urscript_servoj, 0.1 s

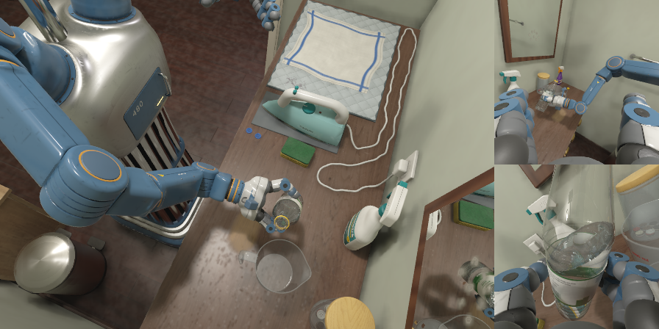R joints 28 85 19 93 155 69 -91, 633 -132 153, 98 10 -15, 0 -82 -57, 53, tips 0 -40 115, 15 36 117, -16 36 117. L joints 25 25 -8 130 74 76 -54, 397 145 439, 37 -93 -7, -88 -37 31, 115, tips 0 72 116, 15 -71 117, -15 -71 117. Torso joints 416. Camera 616 -382 880, -14 40 -90, 93 38 2
servoj([0.4909, 1.4782, 0.3230, 1.6223, 2.7056, 1.2108, -1.5861]) # right
rq_move(137) # right
set_thumb([0.000, -0.040, 0.115]) # right
set_index([0.015, 0.036, 0.117]) # right
set_middle([-0.016, 0.036, 0.117]) # right
servoj([0.4283, 0.4303, -0.1323, 2.2718, 1.2991, 1.3228, -0.9464]) # left
rq_move(0) # left
set_thumb([0.000, 0.072, 0.116]) # left
set_index([0.015, -0.071, 0.117]) # left
set_middle([-0.015, -0.071, 0.117]) # left
set_torso([0.416])

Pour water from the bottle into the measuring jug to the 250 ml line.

servoj([0.4900, 1.5180, 0.3850, 1.5300, 2.7291, 1.1583, -1.4947]) # right
rq_move(170) # right
set_thumb([0.000, -0.032, 0.114]) # right
set_index([0.015, 0.028, 0.115]) # right
set_middle([-0.015, 0.029, 0.115]) # right
servoj([0.4288, 0.4298, -0.1324, 2.2731, 1.2986, 1.3233, -0.9476]) # left
